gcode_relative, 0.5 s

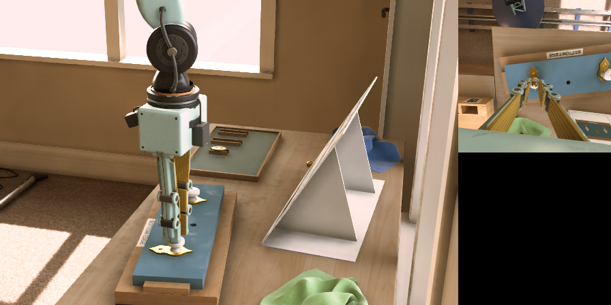R 584 -24 104, 0 0 -100, 43 90 0, 22. Base. Camera 558 -1182 705, 10 92 -37, 99 -10 1

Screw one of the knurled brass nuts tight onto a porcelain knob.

G91 G1 X-0.3 Y-0.1 Z0.3 A0.0 B0.0 C9.6 S1.4
